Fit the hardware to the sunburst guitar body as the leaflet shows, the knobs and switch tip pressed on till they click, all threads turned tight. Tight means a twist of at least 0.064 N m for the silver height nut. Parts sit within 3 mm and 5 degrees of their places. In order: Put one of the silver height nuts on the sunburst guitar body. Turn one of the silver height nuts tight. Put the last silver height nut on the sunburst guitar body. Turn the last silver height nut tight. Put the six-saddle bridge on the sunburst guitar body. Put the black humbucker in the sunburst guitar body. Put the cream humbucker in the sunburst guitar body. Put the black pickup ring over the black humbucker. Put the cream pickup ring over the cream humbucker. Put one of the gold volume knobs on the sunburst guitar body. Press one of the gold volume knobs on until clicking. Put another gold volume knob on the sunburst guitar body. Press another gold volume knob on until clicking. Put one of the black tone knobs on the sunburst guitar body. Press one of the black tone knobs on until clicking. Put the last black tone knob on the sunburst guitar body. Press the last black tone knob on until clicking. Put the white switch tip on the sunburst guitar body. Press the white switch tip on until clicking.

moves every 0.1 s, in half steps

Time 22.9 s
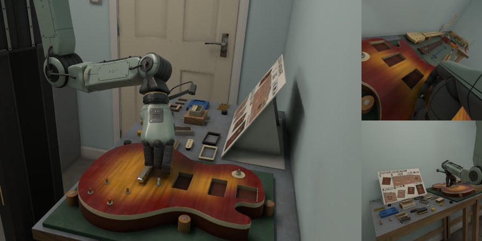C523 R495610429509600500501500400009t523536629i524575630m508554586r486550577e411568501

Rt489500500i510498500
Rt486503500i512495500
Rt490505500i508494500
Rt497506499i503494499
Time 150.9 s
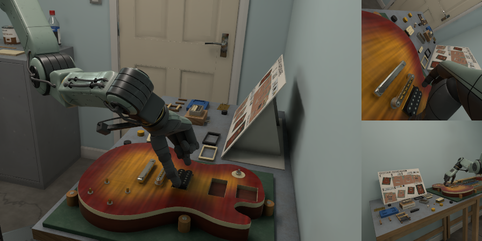C523 R504602419539591487529501596053t519507649i520606650m508553590r486549580e419560457

R488472541502530504500
R483482552505538503500
R480488559510544500500
R477490560513550495500
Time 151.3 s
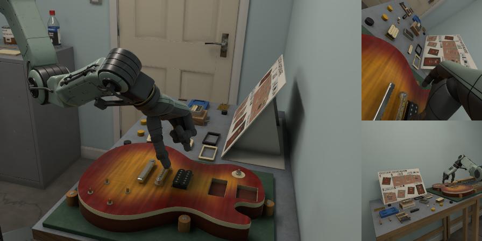C523 R500597429532593481555498584053t519507649i520606650m508553590r486549580e411571469

R476494559516554492500
R476498559521556488500
R476500554523556485500
R477500550523556485500
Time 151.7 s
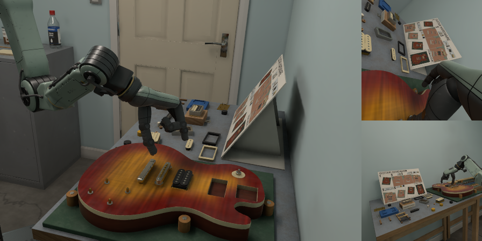C523 R495596442531593481584483552053t519507649i520606650m508553590r486549580e397583485

R478502548524558487500
R481502548523558489500
R482502543523554489500
R481502541521550491500
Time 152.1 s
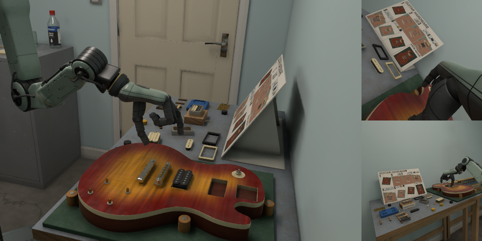C523 R491596451532593483595470513053t519507649i520606650m508553590r486549580e382589501

R483502537520550492500
R485502536520548492500
R486504534520544492500
R486504534519542494500
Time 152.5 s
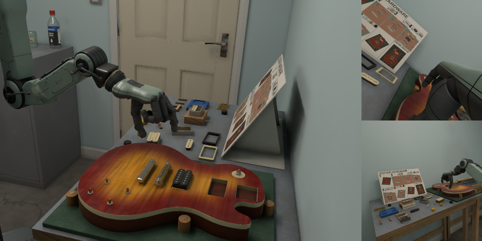C523 R487597460532594487588466468053t519507649i520606650m508553590r486549580e371590509

R487504535519544494500
R487504535517544493500
R486506534519544494500
R485506536521544495500
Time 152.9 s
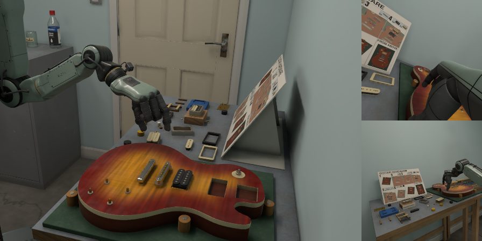C523 R484598468533594489570468436053t519507649i520606650m508553590r486549580e366590511

R485506538522546496500
R482508543528550498500
R480510549531554498500
R479514554530554496500
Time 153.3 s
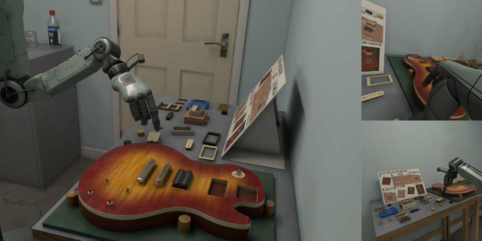C523 R480599478533594496538482409053t519507649i520606650m508553590r486549580e368590510

R481520558528552495500
R482526560523550492500
R485530556517544490500
R493536544511534491500
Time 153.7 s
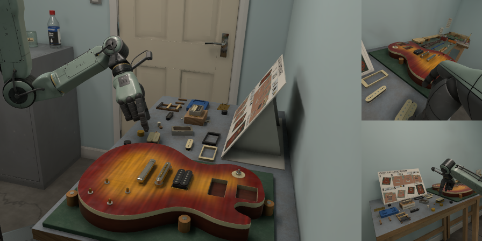C523 R476604491540592497501496400053t519507649i520606650m508553590r486549580e371590510

R502534528508522496500
R508526513504510498500
R508516503502504501500
hold
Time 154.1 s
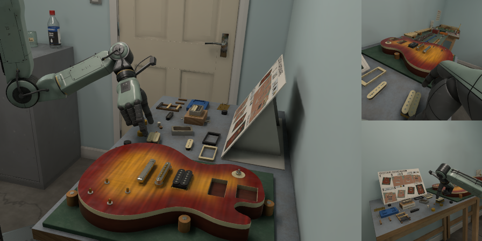C523 R477610495542591495490499401053t519507649i520606650m508553590r486549580e373590511

hold
hold
R507510497
R513522495
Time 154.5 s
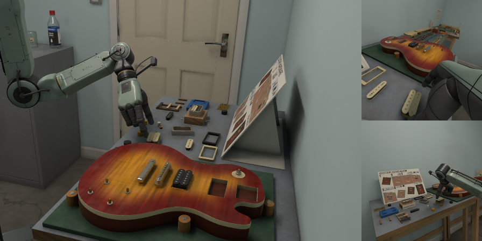C523 R478611494541591495490500401053t519507649i520606650m508553590r486549580e374590511

R517528493
R516528494
R511522498
R506514499
